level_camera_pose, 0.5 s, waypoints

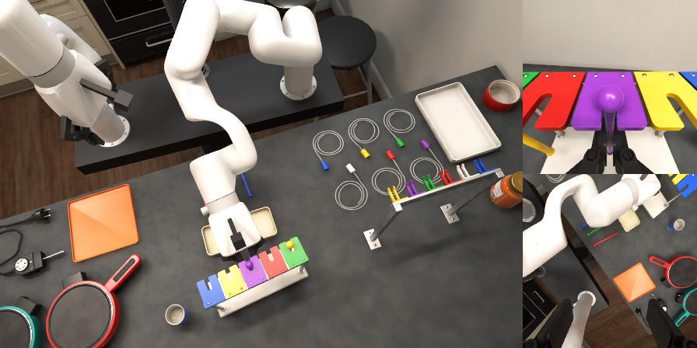R -352 603 389, 11 99 -1, -28 2 -96, 89. L -93 891 149, 37 42 -83, -91 0 -41, 6. Camera 1015, -7 92 40, 100 8 0
R412651347511599499472502404089 L477723287537542417409500459006

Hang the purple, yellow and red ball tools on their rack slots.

L477723287537543417409500459032
